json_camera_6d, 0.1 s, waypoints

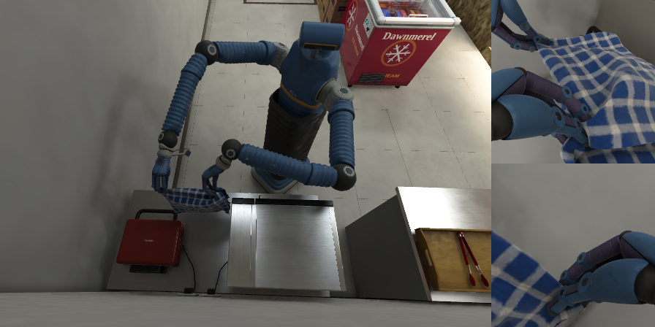R -370 123 1067, -9 92 37, -7 37 -93, 2, tips 16 27 145, 22 45 143, 5 43 143, -11 42 138. L -136 127 1064, 8 87 48, 100 -7 -5, 0, tips 12 -37 144, 26 -46 143, 3 -50 146, -11 -44 138. Camera 2267, 0 -48 -88
{"right": {"position": [-0.370, 0.123, 1.067], "rotation": [0.993, 0.112, -0.030, -0.070, 0.369, -0.927], "gripper": 0.002, "thumb": [0.016, 0.027, 0.145], "index": [0.022, 0.045, 0.143], "middle": [0.005, 0.043, 0.143], "ring": [-0.011, 0.042, 0.138]}, "left": {"position": [-0.136, 0.127, 1.064], "rotation": [0.010, -0.486, 0.874, 0.996, -0.068, -0.049], "gripper": 0.000, "thumb": [0.012, -0.037, 0.144], "index": [0.026, -0.046, 0.143], "middle": [0.003, -0.050, 0.146], "ring": [-0.011, -0.044, 0.138]}}

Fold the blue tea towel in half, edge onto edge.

{"right": {"position": [-0.381, 0.127, 1.075], "rotation": [0.994, 0.099, -0.042, -0.090, 0.562, -0.822], "gripper": 0.000, "thumb": [0.017, 0.060, 0.141], "index": [0.018, 0.027, 0.133], "middle": [0.005, 0.033, 0.137], "ring": [-0.010, 0.043, 0.137]}, "left": {"position": [-0.146, 0.132, 1.070], "rotation": [0.005, -0.689, 0.725, 0.983, -0.130, -0.130], "gripper": 0.000, "thumb": [0.018, -0.070, 0.136], "index": [0.019, -0.030, 0.134], "middle": [0.005, -0.032, 0.136], "ring": [-0.010, -0.042, 0.137]}}
